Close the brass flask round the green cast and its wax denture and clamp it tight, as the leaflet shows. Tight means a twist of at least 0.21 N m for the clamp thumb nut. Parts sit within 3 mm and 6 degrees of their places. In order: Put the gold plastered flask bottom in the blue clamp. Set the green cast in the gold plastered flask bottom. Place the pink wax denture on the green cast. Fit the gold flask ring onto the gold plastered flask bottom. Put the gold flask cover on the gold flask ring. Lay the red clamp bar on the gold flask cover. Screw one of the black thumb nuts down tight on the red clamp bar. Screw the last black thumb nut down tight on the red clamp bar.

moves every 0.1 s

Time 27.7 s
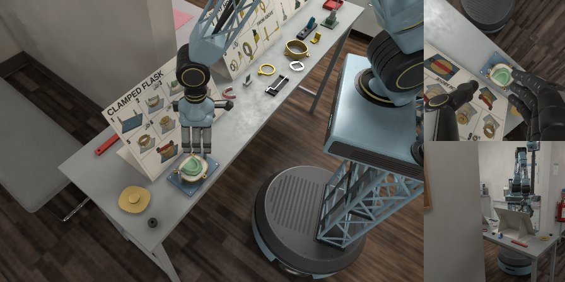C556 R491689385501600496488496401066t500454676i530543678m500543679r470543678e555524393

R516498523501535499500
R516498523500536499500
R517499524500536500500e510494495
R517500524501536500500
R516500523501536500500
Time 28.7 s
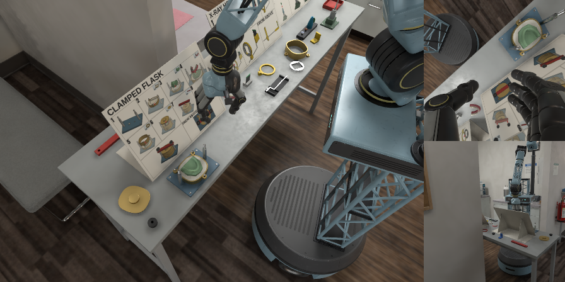C556 R508689411497600498400497493066t500454676i530543678m500543679r470543678e563519391

R511500526501535500500e500501493
R511500527501536499500e498502491
R510500526501536499500e497503493
R509500526501536500500e495503494
R508500527501536500500e493504494
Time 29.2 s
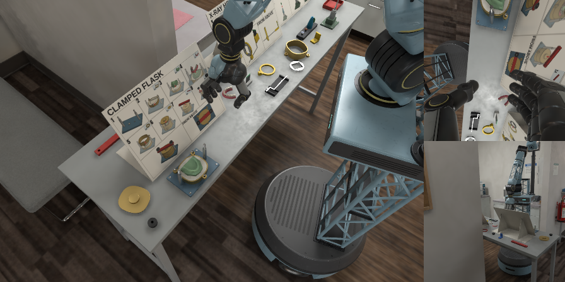C556 R513689426497600501419497558066t500454676i530543678m500543679r470543678e562520389

R508500527500536500500e492506494
R507500527500536500500e490507494
R506500528501536499500e488508494
R505500528501536499500e486510494
R505501528501536500500e485511494
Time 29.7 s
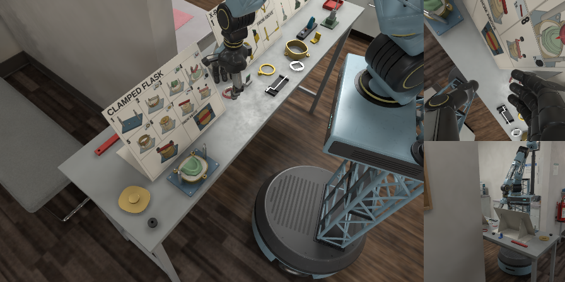C556 R517688441499600502474497597066t500454676i530543678m500543679r470543678e556524386

R504501528501536500500e483513495
R504501528500536500500e481514496
R504502528500536500500e480516497
R504503528501536499500
R504505528501536499500
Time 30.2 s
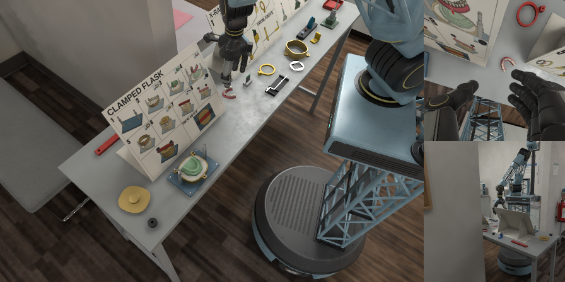C556 R519689456501600502542497591066t500454676i530543678m500543679r470543678e546532384

R504507527500536500500
R504510527500536500500
R504514524501536500500e473526504
R503519518501536500500e472529503
R502526512500531500500e473530505
